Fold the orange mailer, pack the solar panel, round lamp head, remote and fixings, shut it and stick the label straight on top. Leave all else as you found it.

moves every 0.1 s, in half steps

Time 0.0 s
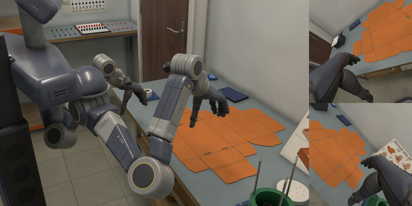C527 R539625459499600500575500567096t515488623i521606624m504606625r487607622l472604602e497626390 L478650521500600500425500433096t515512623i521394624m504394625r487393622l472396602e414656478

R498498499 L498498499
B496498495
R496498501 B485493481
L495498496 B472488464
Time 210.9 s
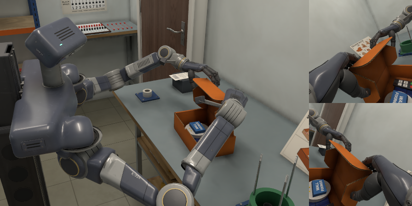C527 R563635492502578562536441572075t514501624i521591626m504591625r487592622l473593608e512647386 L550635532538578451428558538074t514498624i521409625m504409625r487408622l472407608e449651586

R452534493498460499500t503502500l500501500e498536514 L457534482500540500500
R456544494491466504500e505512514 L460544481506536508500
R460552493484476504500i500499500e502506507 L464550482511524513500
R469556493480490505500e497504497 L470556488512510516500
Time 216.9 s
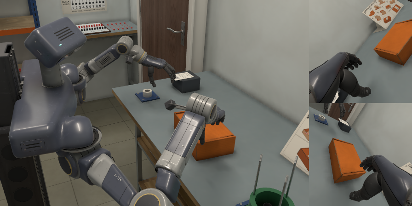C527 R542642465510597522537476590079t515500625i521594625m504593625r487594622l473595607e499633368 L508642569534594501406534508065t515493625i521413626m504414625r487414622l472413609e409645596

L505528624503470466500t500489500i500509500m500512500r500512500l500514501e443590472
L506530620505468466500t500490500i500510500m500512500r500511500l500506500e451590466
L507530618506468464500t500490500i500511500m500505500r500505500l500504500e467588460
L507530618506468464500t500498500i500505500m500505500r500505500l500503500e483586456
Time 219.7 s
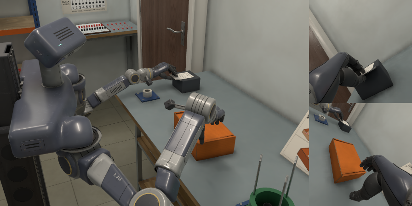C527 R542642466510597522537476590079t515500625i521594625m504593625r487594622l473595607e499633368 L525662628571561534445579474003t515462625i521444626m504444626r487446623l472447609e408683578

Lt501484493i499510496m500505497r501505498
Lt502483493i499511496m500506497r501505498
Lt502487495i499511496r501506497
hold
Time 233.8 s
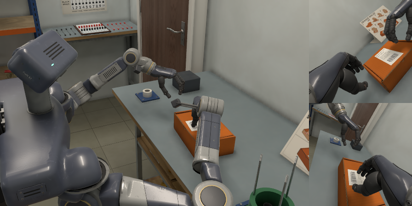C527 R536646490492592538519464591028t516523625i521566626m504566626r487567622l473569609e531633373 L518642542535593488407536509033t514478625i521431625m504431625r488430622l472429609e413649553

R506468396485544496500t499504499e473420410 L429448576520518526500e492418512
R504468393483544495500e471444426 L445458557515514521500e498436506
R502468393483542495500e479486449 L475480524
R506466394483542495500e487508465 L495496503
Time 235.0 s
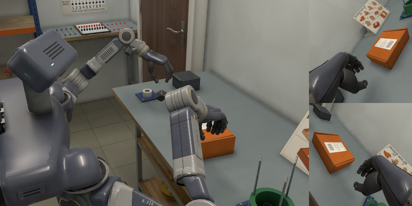C527 R540634452513598517565478573024t515527624i521566626m504566626r487567622l473569609e525625354 L506634554520598495404521521030t515476624i521431625m504431625r488430622l472429609e412637554

R542528605514476504500
R545530614516474502500e526548571
R543530614518474503500e520544572
R542528611518474503500
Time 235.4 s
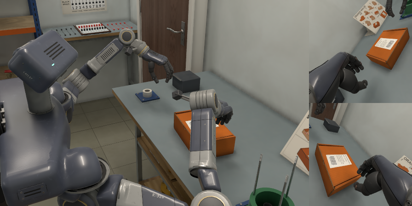C527 R550641477506595529551472581024t515527624i521566626m504566626r487567622l473569609e531634370 L507634555520598495404521521030t515476624i521431625m504431625r488430622l472429609e412637554

R542528611518476503500
R544530612518476501500
R538530604516478500500
R527530592514484502500e491524587
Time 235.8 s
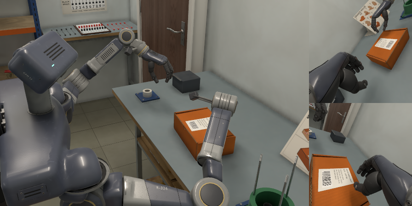C527 R559647501497591540536463586024t515527624i521566626m504566626r487567622l473569609e532643390 L506634555520598495404521521030t515476624i521431625m504431625r488430622l472429609e412637554

R510530577510490501500e489512570
R495532563506494500500
R489530541
R494524515
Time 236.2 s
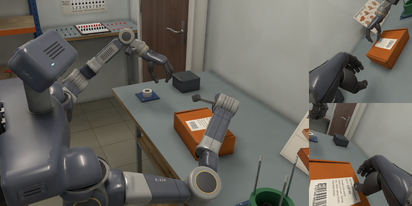C527 R559654515494590544531460586024t515527624i521566626m504566626r487567622l473569609e529646402 L506634555520598495404521521030t515476624i521431625m504431625r488430622l472429609e412637554

R500522500
R499520498
R499518498
L500500500
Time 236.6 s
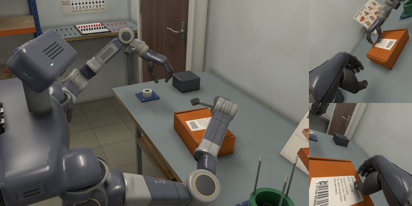C527 R559657516495589545532459585020t515531623i521566626m504566626r487567622l473569609e529648402 L506634554521598495404521521030t515476624i521431625m504431625r488430622l472429609e412637554

hold
Rt499494502
R500514500
Rt498492502
Rt498491502
Rt498490502
Rt498489502
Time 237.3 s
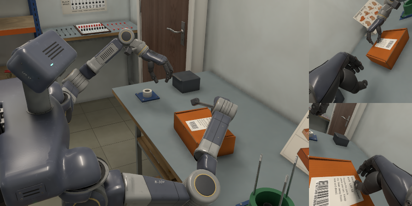C527 R559657516495589545532459585020t516532623i521566626m504566626r487567622l473569609e529648402 L506634554521598495404521521030t515476624i521431625m504431625r488430622l472429609e412637554

R500500500t498480502i500508500m500508500r500507500l500508500
R500472500t498468501i500516500m500515500r500515500l500513500
R492454475496504499500t498459498i500521500m500520500r500521500l500519500
R477454433492512498500t500474497m500516500r500514500e516472436
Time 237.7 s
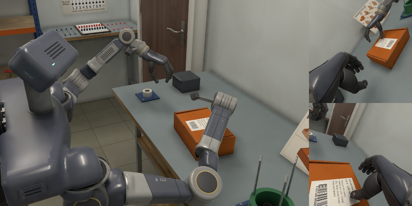C527 R558651513496590543534461586072t514497624i521585626m504584626r487585622l472587610e530645401 L506634555520598495404521521030t515476624i521431625m504431625r488430622l472429609e412637554

R469464402490518497500t501498499r500508500e517472409
R466470395488520499500t501510501l500503499
R468472398488520499500
R467472400488518499500t500506501
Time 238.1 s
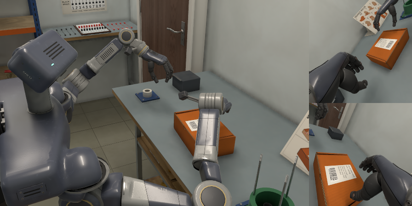C527 R552645490504594535546467583072t515502624i521589626m504589626r487589622l472591609e532639381 L506634555520598495404521521030t515476624i521431625m504431625r488430622l472429609e412637554

R467470400486518498500e494464430
R469472400486518498500t500501500e489456433
R470472398486518498500
R468470398486520498500
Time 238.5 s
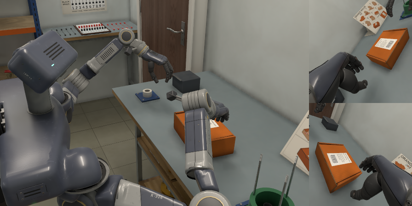C527 R545639468510596525557474578070t515504625i521589626m504589626r487589622l472592608e530631365 L506634554520598495404521521030t515476624i521431625m504431625r488430622l472429609e412637554

R467470400486520498500
R467472400486518498500
R476478423490514499500e477472454
R487488463
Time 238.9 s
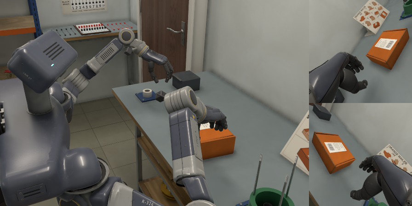C527 R539634449514598516566478572070t515504624i521589626m504589626r487589622l472592608e524625353 L506634554520598495404521521030t515476624i521431625m504431625r488430622l472429609e412637554

R496496491
hold
hold
hold
hold
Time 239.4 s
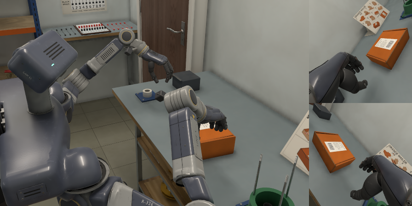C527 R539634449514598515566479572070t515504624i521589626m504589626r487589622l472592608e524625352 L506634554520598495404521521030t515476624i521431625m504431625r488430622l472429609e412637554

R497496495
hold
R499496498
hold
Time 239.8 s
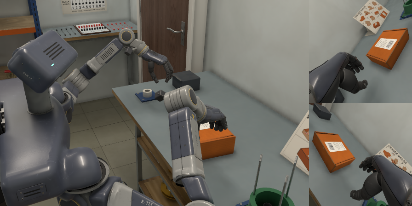C527 R539633449514598515566479572070t515504624i521589626m504589626r487589622l472592608e524624352 L506634554520598495404521521030t515476624i521431625m504431625r488430622l472429609e412637554

hold
R499500498
hold
hold
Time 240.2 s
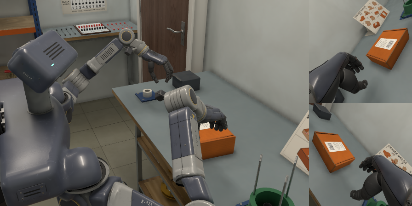C527 R539633449514598515566479572070t515504624i521589626m504589626r487589622l472592608e524624352 L506634554520598495404521521030t515476624i521431625m504431625r488430622l472429609e412637554

hold
hold
hold
hold
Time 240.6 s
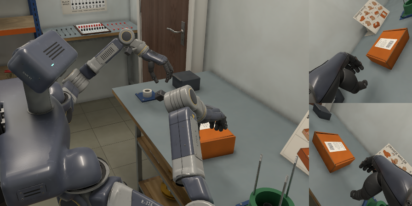C527 R539633449514598515566479572070t515504624i521589626m504589626r487589622l472592608e524624352 L506634554520598495404521521030t515476624i521431625m504431625r488430622l472429609e412637554

done
